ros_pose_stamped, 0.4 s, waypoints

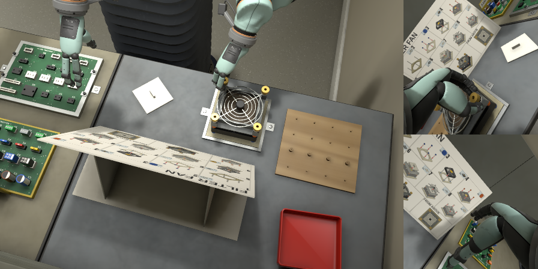R 461 16 245, 0 0 -100, 100 0 0, 81, tips 13 -10 103, 18 89 104, 3 90 105. L 336 299 100, -1 0 -100, -96 26 1, 23, tips 12 -21 104, 21 -56 105, 6 -57 106. Base. Camera 843 374 933, -38 -10 -92, -25 97 0
right_pose: {position: {x: 0.4614, y: 0.0159, z: 0.2447}, orientation: {x: 0.708, y: 0.706, z: -0.001, w: 0.000}}
right_gripper: {position: 0.0806}
right_thumb: {thumb_x: 0.0126, thumb_y: -0.0103, thumb_z: 0.1033}
right_index: {index_x: 0.0178, index_y: 0.0890, index_z: 0.1043}
right_middle: {middle_x: 0.0034, middle_y: 0.0896, middle_z: 0.1053}
left_pose: {position: {x: 0.3363, y: 0.2985, z: 0.0998}, orientation: {x: 0.607, y: -0.795, z: -0.003, w: 0.001}}
left_gripper: {position: 0.0229}
left_thumb: {thumb_x: 0.0125, thumb_y: -0.0213, thumb_z: 0.1043}
left_index: {index_x: 0.0205, index_y: -0.0563, index_z: 0.1055}
left_middle: {middle_x: 0.0055, middle_y: -0.0575, middle_z: 0.1056}
base: {forward: 0.0000, left: 0.0000, turn_left: 0.000}

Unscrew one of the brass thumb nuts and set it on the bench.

right_pose: {position: {x: 0.4621, y: 0.0152, z: 0.2444}, orientation: {x: 0.708, y: 0.706, z: -0.001, w: 0.000}}
left_pose: {position: {x: 0.3378, y: 0.3003, z: 0.0998}, orientation: {x: 0.225, y: -0.974, z: -0.005, w: 0.003}}
left_gripper: {position: 0.0219}
left_thumb: {thumb_x: 0.0124, thumb_y: -0.0222, thumb_z: 0.1045}
left_index: {index_x: 0.0205, index_y: -0.0559, index_z: 0.1055}
left_middle: {middle_x: 0.0055, middle_y: -0.0566, middle_z: 0.1056}
base: {forward: 0.0001, left: -0.0002, turn_left: 0.000}
